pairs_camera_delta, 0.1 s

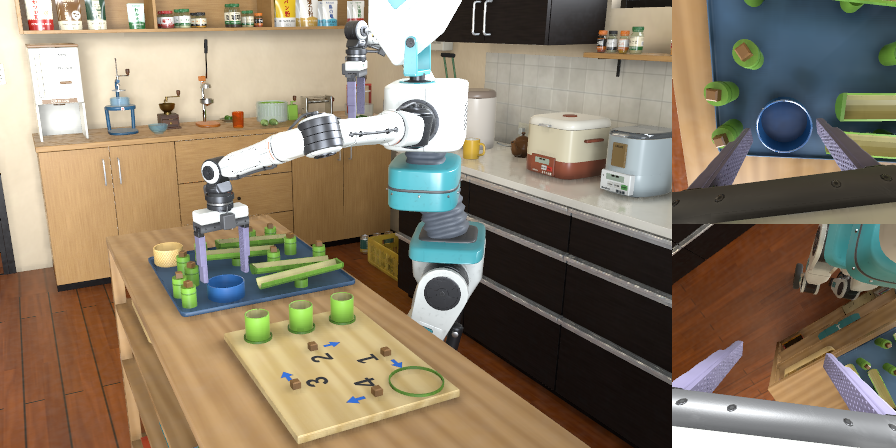R 67 -364 2162, 1 96 29, -24 29 -93, 128. L -277 120 1641, 1 96 29, 80 -19 57, 101. Base. Camera 656, -1 -96 -29

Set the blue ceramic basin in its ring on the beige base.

R: position x=+0 y=+0 z=+0 | L: position x=+1 y=+12 z=+3 rotation rx=+0.0 ry=+0.1 rz=+0.1
